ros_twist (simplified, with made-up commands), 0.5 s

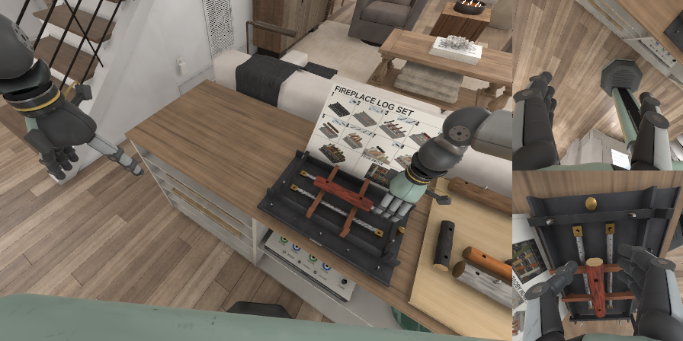R 487 -369 132, 0 1 -100, -87 48 0, 61, tips 0 -40 145, 23 39 147, 0 39 147, -23 39 147. L 376 342 382, 0 0 -100, 0 -100 0, 126, tips 0 76 145, 23 -74 147, 0 -74 147, -23 -74 147. Base. Camera 129 6 731, 60 5 -80, 8 -100 0

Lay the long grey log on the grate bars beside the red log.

right_twist: {linear: {x: -0.132, y: -0.206, z: -0.011}, angular: {x: -0.01, y: 0.00, z: -0.01}}
right_gripper: {position: 0.062}
right_thumb: {thumb_x: 0.000, thumb_y: 0.000, thumb_z: 0.000}
right_index: {index_x: 0.000, index_y: 0.000, index_z: 0.000}
right_middle: {middle_x: 0.000, middle_y: 0.000, middle_z: 0.000}
right_ring: {ring_x: 0.000, ring_y: 0.000, ring_z: 0.000}
left_twist: {linear: {x: 0.000, y: 0.000, z: 0.000}, angular: {x: 0.00, y: 0.00, z: 0.00}}
left_gripper: {position: 0.126}
left_thumb: {thumb_x: 0.000, thumb_y: 0.000, thumb_z: 0.000}
left_index: {index_x: 0.000, index_y: 0.000, index_z: 0.000}
left_middle: {middle_x: 0.000, middle_y: 0.000, middle_z: 0.000}
left_ring: {ring_x: 0.000, ring_y: 0.000, ring_z: 0.000}
cmd_vel: {linear: {x: 0.000, y: 0.000}, angular: {z: 0.000}}
